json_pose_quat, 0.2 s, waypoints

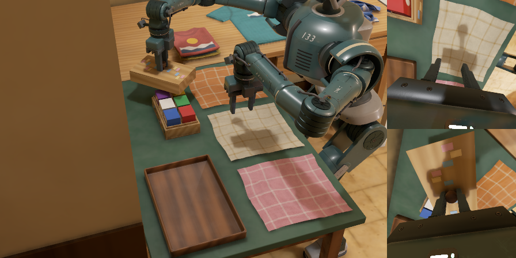R 546 -170 155, 0 0 -100, -70 -71 0, 25. L 360 117 129, 1 -8 -100, -100 0 -1, 49. Base. Camera 834 1271 1062, -20 -75 -63, -96 29 -3
{"right": {"position": [0.546, -0.170, 0.155], "rotation": [0.002, -0.925, 0.381, 0.001], "gripper": 0.025}, "left": {"position": [0.360, 0.117, 0.129], "rotation": [0.025, 0.707, -0.706, 0.033], "gripper": 0.049}, "base": [0.000, 0.000, 0.000]}

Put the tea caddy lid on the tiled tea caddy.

{"right": {"position": [0.545, -0.153, 0.155], "rotation": [0.002, -0.898, 0.439, 0.001], "gripper": 0.019}}
